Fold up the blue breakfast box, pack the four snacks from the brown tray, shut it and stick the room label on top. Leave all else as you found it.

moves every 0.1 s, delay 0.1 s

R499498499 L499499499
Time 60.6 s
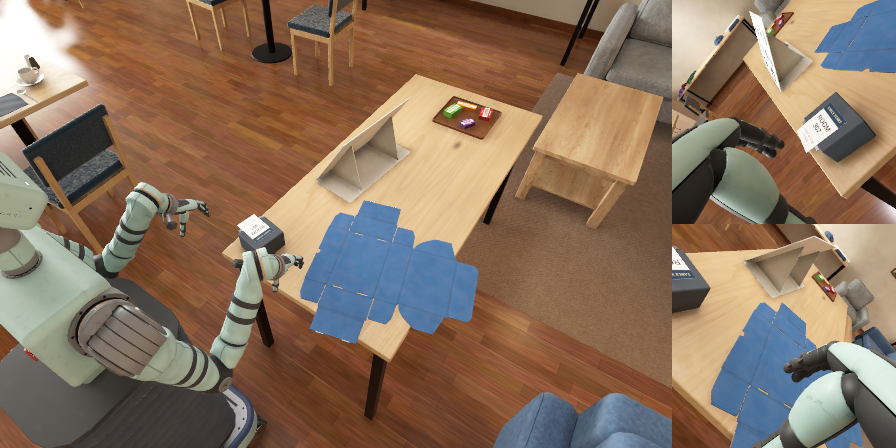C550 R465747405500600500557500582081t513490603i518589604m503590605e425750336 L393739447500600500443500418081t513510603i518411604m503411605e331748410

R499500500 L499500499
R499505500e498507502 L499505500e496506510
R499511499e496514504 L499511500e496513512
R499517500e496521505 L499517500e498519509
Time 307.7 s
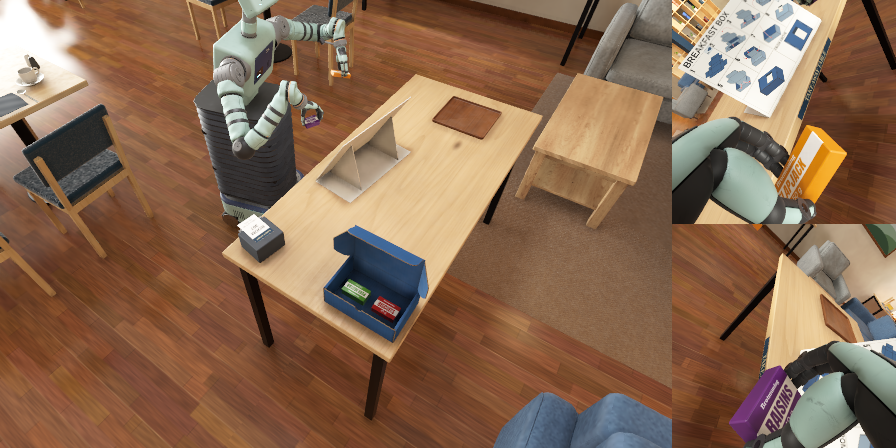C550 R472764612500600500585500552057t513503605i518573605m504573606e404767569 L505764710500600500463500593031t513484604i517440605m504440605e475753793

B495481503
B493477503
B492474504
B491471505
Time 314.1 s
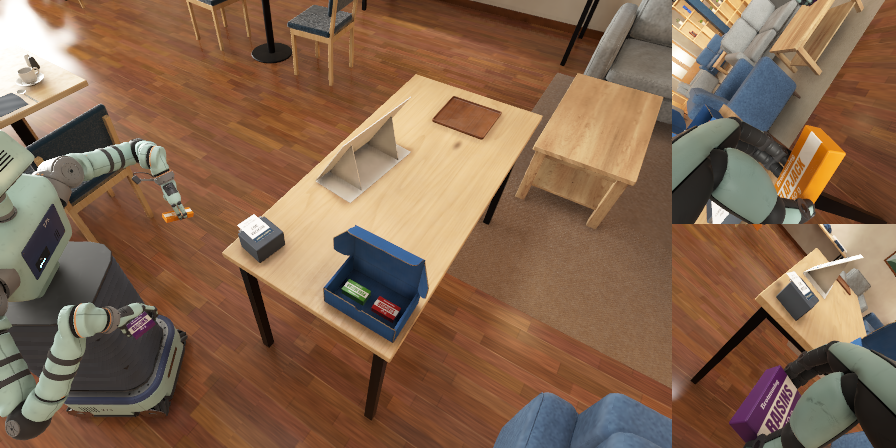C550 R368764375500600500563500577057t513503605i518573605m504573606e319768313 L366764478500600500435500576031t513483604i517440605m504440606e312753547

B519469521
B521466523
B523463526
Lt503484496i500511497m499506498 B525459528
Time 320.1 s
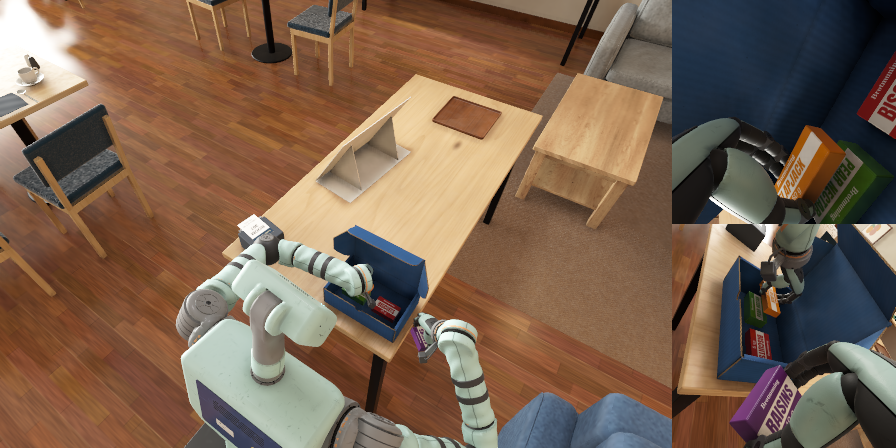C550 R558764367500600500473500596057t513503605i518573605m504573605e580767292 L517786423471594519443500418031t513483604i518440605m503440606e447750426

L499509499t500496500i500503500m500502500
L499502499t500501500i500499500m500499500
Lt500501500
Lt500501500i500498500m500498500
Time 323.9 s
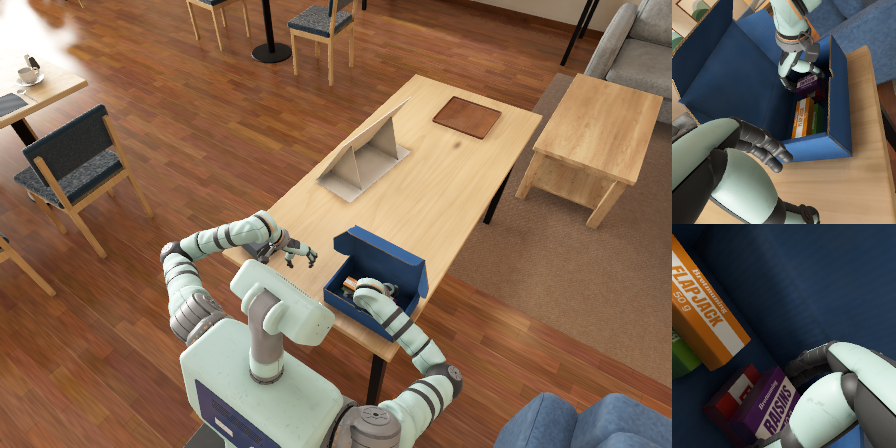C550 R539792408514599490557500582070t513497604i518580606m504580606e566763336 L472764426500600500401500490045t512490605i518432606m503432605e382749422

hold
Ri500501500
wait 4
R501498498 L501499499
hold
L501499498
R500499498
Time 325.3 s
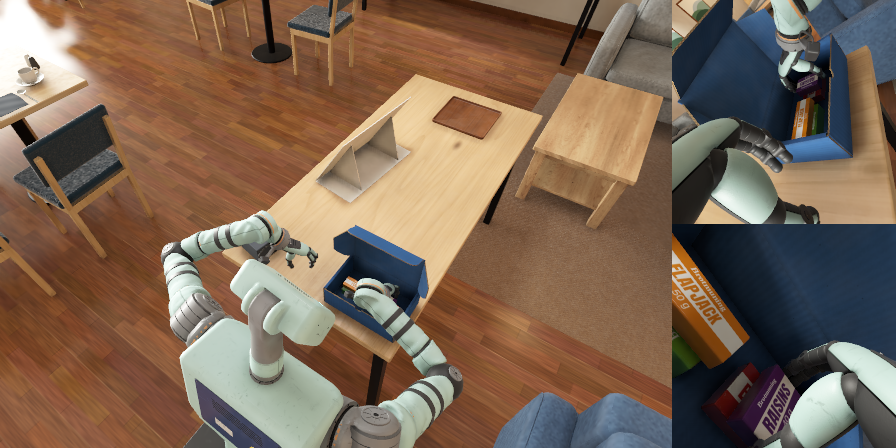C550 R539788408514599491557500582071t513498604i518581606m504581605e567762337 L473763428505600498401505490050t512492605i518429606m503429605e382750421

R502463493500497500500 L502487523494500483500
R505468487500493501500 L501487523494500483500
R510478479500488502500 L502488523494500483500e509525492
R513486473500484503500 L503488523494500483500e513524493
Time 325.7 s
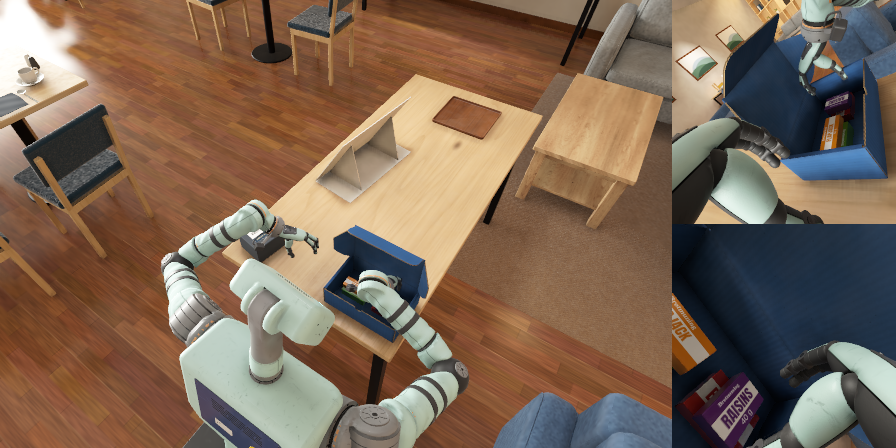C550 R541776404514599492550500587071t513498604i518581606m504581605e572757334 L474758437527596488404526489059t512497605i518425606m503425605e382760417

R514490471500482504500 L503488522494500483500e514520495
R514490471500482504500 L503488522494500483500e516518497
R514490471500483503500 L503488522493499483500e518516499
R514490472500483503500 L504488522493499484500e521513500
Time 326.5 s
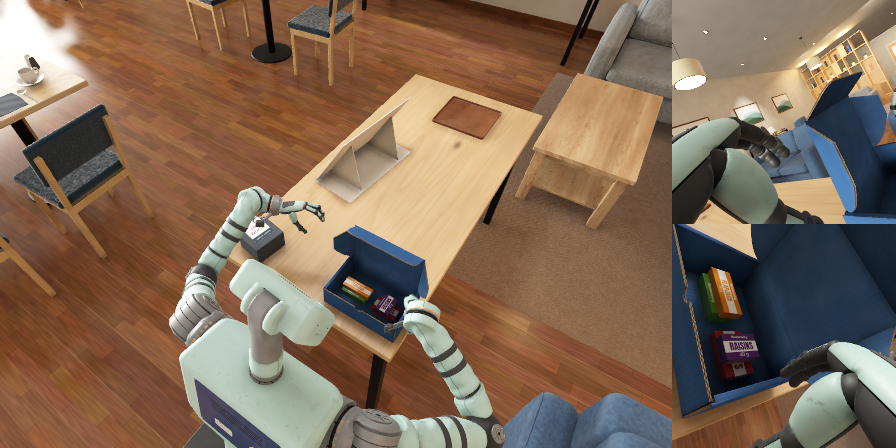C550 R552767380505600499498501600071t513498604i518581606m504581605e584759300 L485750457564569468424561479060t512497605i518425606m503425605e402769419

R515490473500483504500t500505500i500496500m500495500e501503469 L550499513492502500500
R515490476501485505500i500496500e499503473 L545499510493502501500
R517489489506490508500t500501500i499500500m500500499 L527499505496501500500
R519488503511497511500t500506500i500497500m500499500
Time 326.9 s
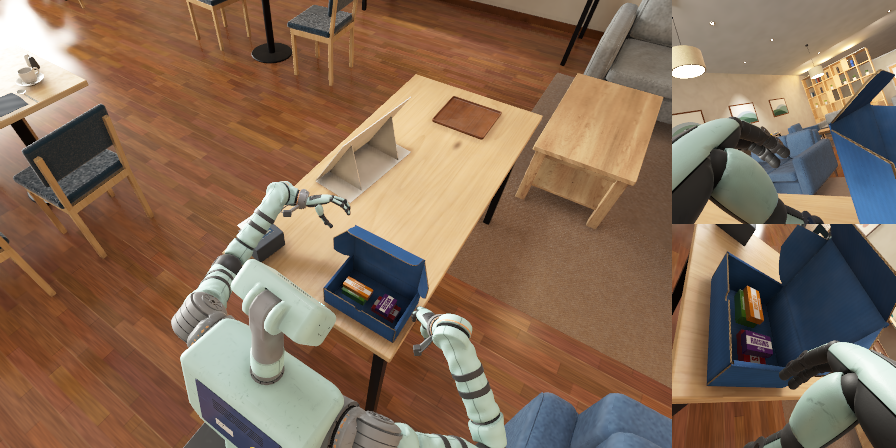C550 R558763370498600502474497596062t513502604i518577606m504577605e583762288 L505750462563564456423559475060t512497605i518425606m503425605e419765424

R520488509512500512500t500501500i500498500m500498500 L500498499
R520488509512500512500t500504500m500498500
R521488510513501512500t500498500
R521489510513501512500e487519512
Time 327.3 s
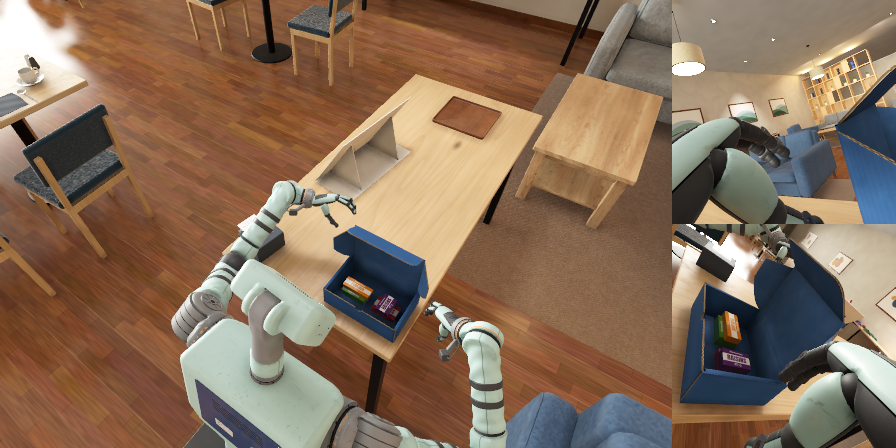C550 R567758374479595521475474593058t513505604i518576606m504576605e578769288 L506750462563564457423559475060t512497605i518425606m503425605e419765424

R520489509513501512500
R520488510513500512500
R520488510513500512500
R518489511512501512500
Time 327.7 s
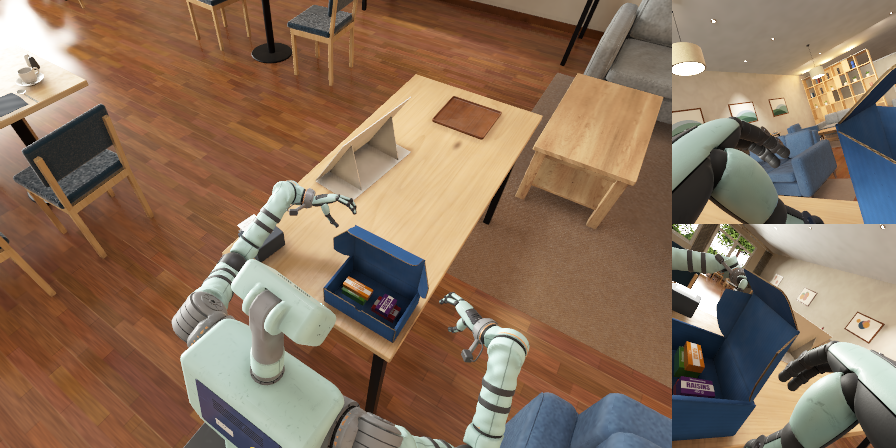C550 R576753379462583539483452586060t513503605i518576606m504576605e574775294 L506750462563564457423559475060t512497605i518425606m503425605e419765424

R514491518510500512500
R509494527507499511500e494501532
R501496539502499509500e495496540
R494499548498498508500
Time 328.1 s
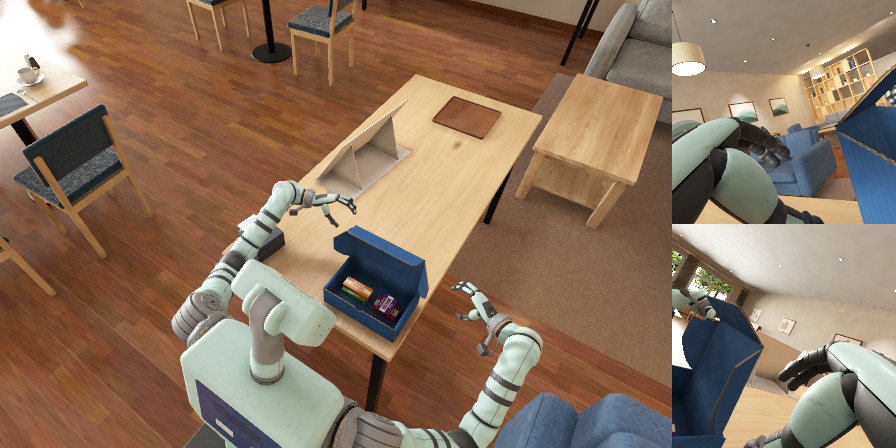C550 R582749392446569548492439579060t513503605i518576606m504576605e572775307 L506750462563564457423559475060t512497605i518425606m503425605e419765424

R492500552497497508500
R493499548497498507500
R494498528498499504500
R497498508
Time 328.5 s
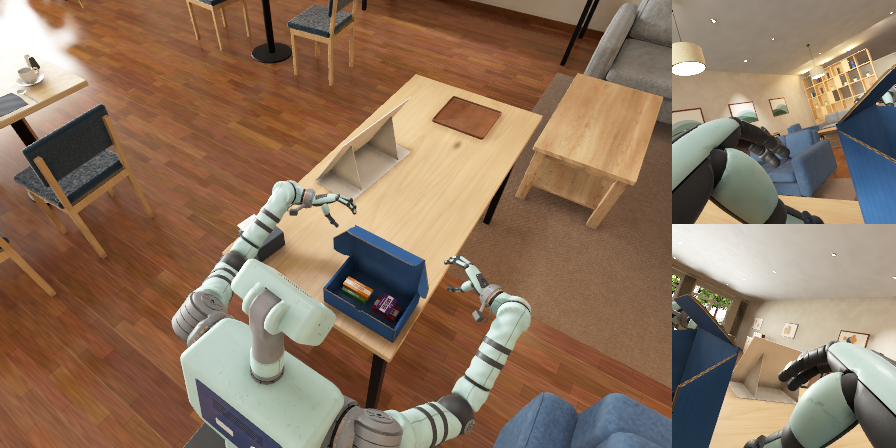C550 R579750411437564543495441581060t513503605i518576606m504576605e571769322 L506750462563564457423559475060t512497605i518425606m503425605e419765424

hold
hold
R499499499
hold
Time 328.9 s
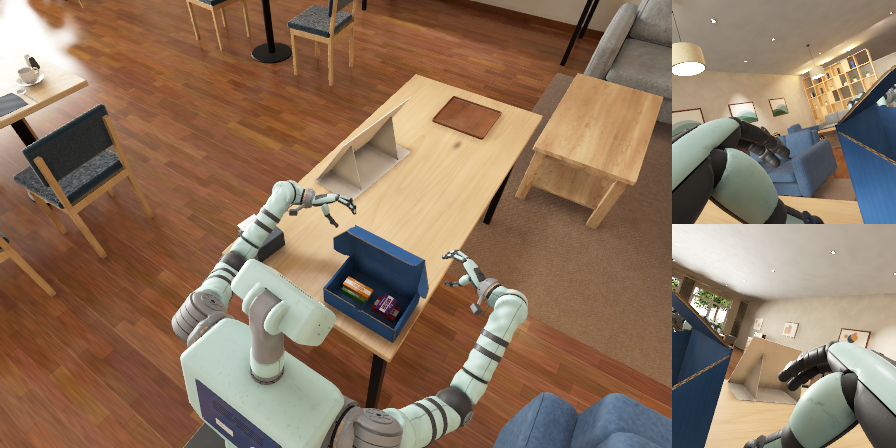C550 R579750411437564543496441581060t513503605i518576606m504576605e571769323 L506750462563564457423559475060t512497605i518425606m503425605e419765424

R499499500 L499499500
hold
L499498500
hold
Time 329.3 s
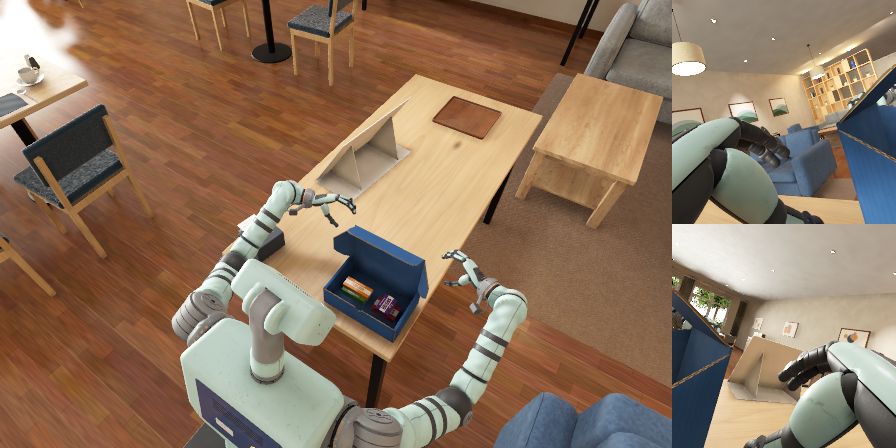C550 R579750412437564543496441581060t513503605i518576606m504576605e571769323 L506750462563564457423559475060t512497605i518425606m503425605e419765424

R499499499 L499498499
hold
R494498501 L503498495
R486498504 L509498488
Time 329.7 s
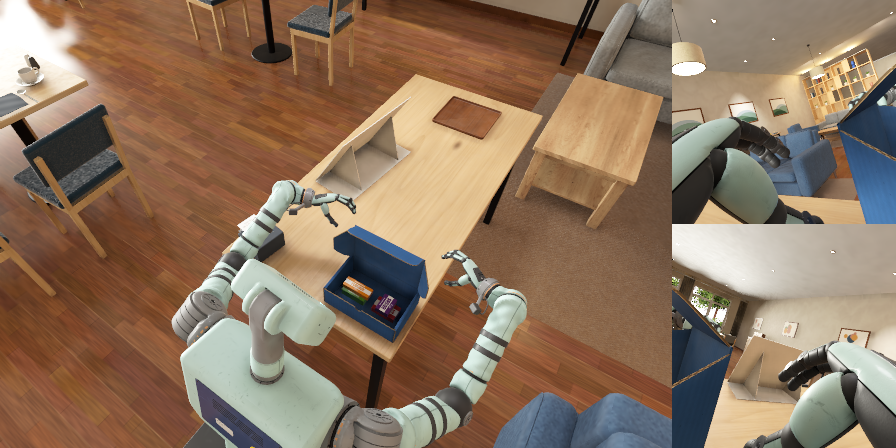C550 R577750412437564543496441581060t513503605i518576606m504576605e570770323 L507750461563564457423559475060t512497605i518425606m503425605e419765424

R481499503 L510499483
R480499499 L507499480
R480499494 L503499478
R480499490e491512495 L499499478500501500500
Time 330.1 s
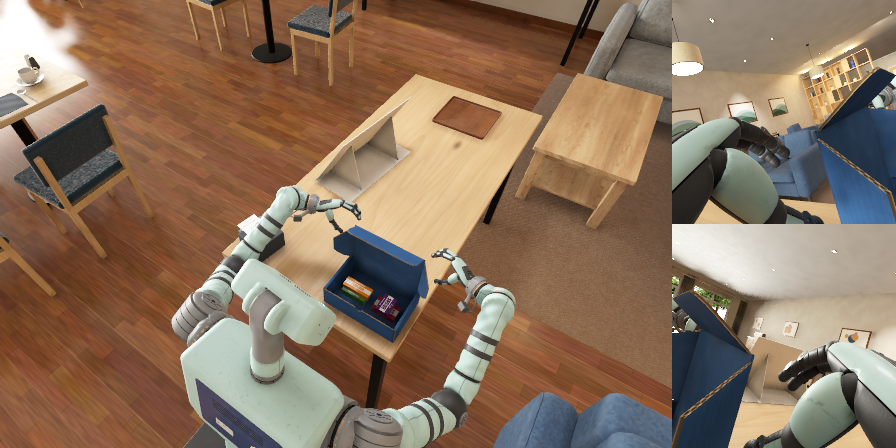C550 R569750412437565543496441581060t513503605i518576606m504576605e567774322 L510750453563564457423559475060t512497605i518425606m503425605e418769422

R479499491 L499499477
R479498495 L503498478
R480497500 L508497481
R481497505 L512497484t501500500
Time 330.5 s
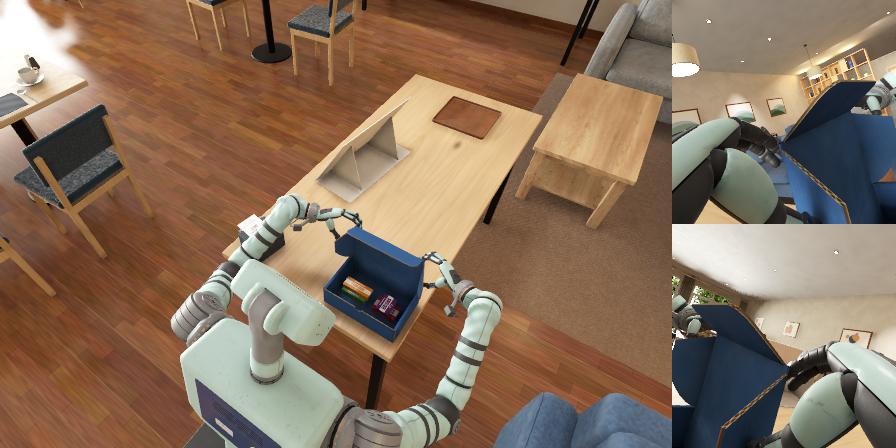C550 R559750411437565543496441581061t512502604i518576606m504576605e564778320 L512750444563565457423559475061t511498604i518424606m503425605e416772420

R483500502 L509499485
R485505492 L499505483t502498500
R486509485t502503500 L491509481
R487511483 L489511481t502497500e491515487
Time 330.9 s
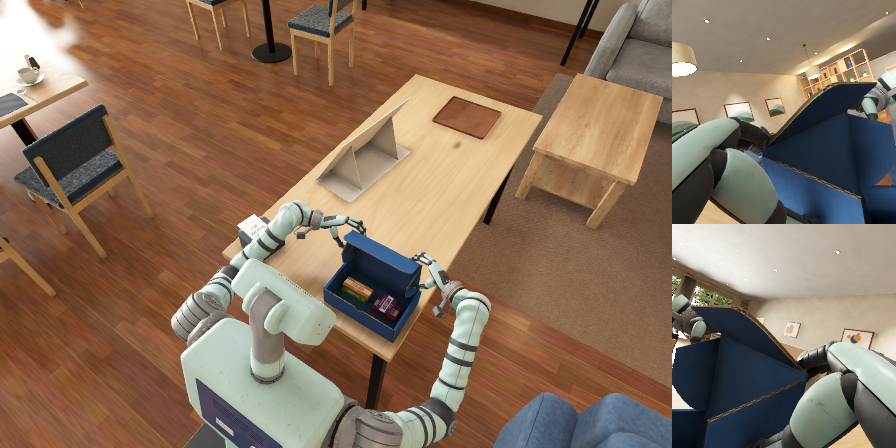C550 R553753407437565544496441581060t512503604i518576606m504576605e561782317 L511753437563565457423559475060t512497604i518424606m503425605e414775417

R488513485 L490513483t502498500
R490515487 L492516486t502499500
R491517488e485513489 L493518488
R491518489t502500501 L493518488
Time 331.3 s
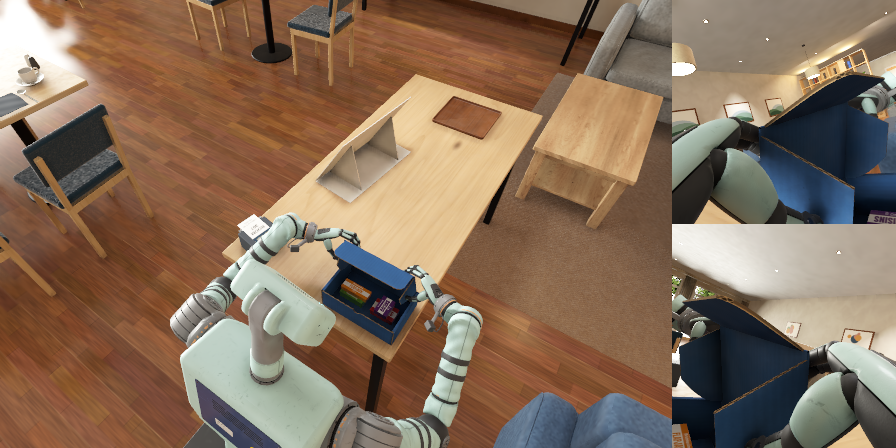C550 R549759402437564544496441581060t513504604i518577605m504576605e556788311 L508760431563564457423559475059t513496604i518424606m503425605e409781410

R492519490 L494518488
R494520491i500498500 L495519490
R497518492t501500500 L493518494
R502513491i500499500 L491513499t501501500i499502499
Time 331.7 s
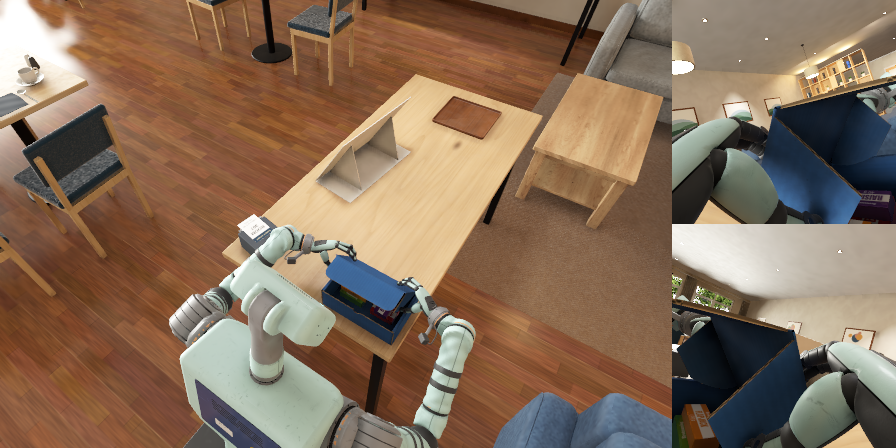C550 R547769398437564544496441581060t513503605i518577605m504576605e550792305 L504769428563564457423559475059t513496604i518423605m503425605e406786404

R506510490t500504500i500497500m500498500 L489510501
R507509489t500506500i500495500m500497500 L488509502t501501501
R505506491t500506500 L491506502i500502500
R502502496t499497499i500499500m499500500 L495502500t499500500
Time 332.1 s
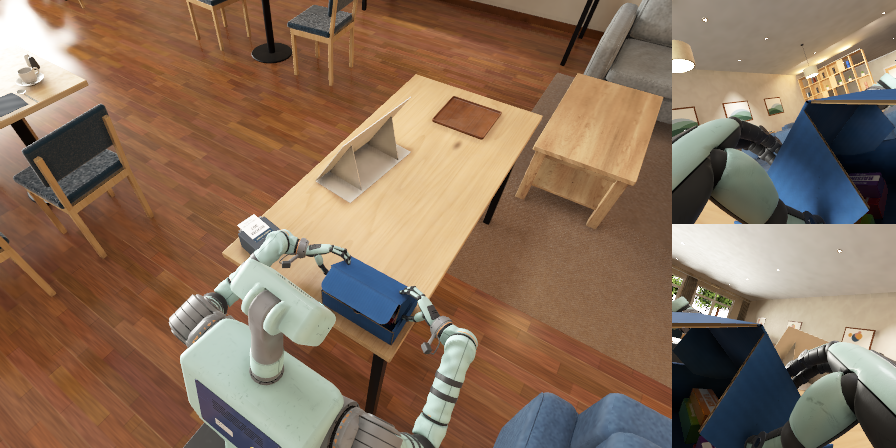C550 R550773395437564544496441581055t513508605i518576605m504575605e550793301 L500773429563564456423559475061t514497605i517424605m503424605e403787402

Li500502501
Ri499499500
R500499499t500498500
R506493498 L495491505t500503500i500500501m500498500
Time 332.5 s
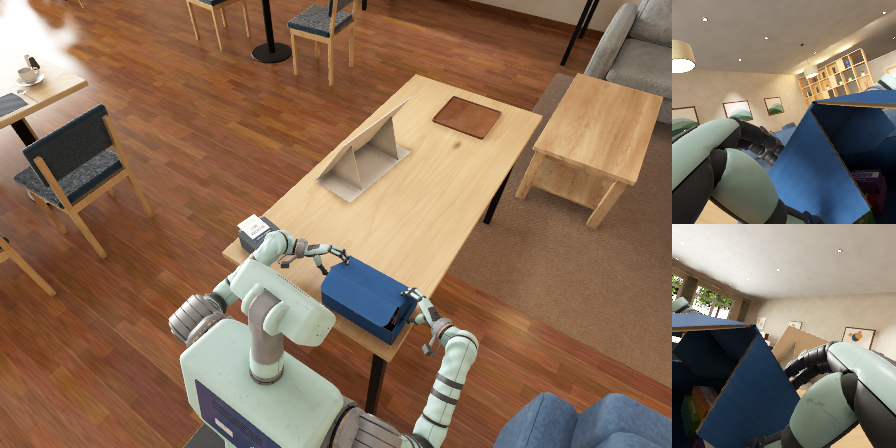C550 R550773395437564543496441581060t512503604i518576605m503576605e550793301 L500772429563564456423559475061t513497604i517424605m503424605e402787401

R516481497m501500500e515491505 L487479515
R522477502501499498500t500507500e520486512 L482468517501499500500t500502500i501499500
R522484513502496495500t500513500e521483521 L482462512503499500500i500499500e491483517
R520491523504494492500t500513500e518481530 L483459505505499500500e490482516
